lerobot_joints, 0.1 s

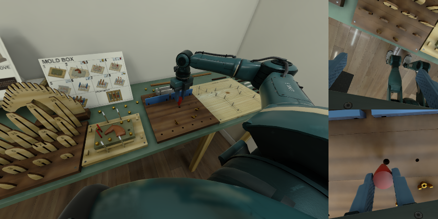R joints 90 65 -90 94 90 -89 30, 473 -373 71, 1 0 -100, -2 -100 0, 28. L joints -25 135 37 91 130 -92 26, 438 325 298, 0 0 -100, 0 -100 0, 110. Torso joints 378. Base. Head -31 43. Camera 100 -44 441, 62 -38 -68, -52 -85 0
{"right_j1.pos": 89.5, "right_j2.pos": 65.0, "right_j3.pos": -90.0, "right_j4.pos": 94.0, "right_j5.pos": 89.7, "right_j6.pos": -89.2, "right_j7.pos": 30.1, "right_grip.pos": 25, "left_j1.pos": -25.1, "left_j2.pos": 135.0, "left_j3.pos": 36.7, "left_j4.pos": 90.6, "left_j5.pos": 129.9, "left_j6.pos": -92.0, "left_j7.pos": 25.6, "left_grip.pos": 100, "t1.pos": 377.9, "forward.pos": 0.0, "left.pos": 0.0, "turn_left.pos": 0.0, "pan.pos": -31.5, "tilt.pos": 43.0}

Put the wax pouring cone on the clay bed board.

{"right_j1.pos": 91.3, "right_j2.pos": 61.4, "right_j3.pos": -88.8, "right_j4.pos": 97.4, "right_j5.pos": 90.9, "right_j6.pos": -92.1, "right_j7.pos": 37.1, "right_grip.pos": 0, "left_j1.pos": -25.2, "left_j2.pos": 135.0, "left_j3.pos": 36.7, "left_j4.pos": 90.6, "left_j5.pos": 129.8, "left_j6.pos": -92.0, "left_j7.pos": 25.5, "left_grip.pos": 100, "t1.pos": 378.1, "forward.pos": -0.1, "left.pos": -0.2, "turn_left.pos": 0.0, "pan.pos": -31.4, "tilt.pos": 43.0}
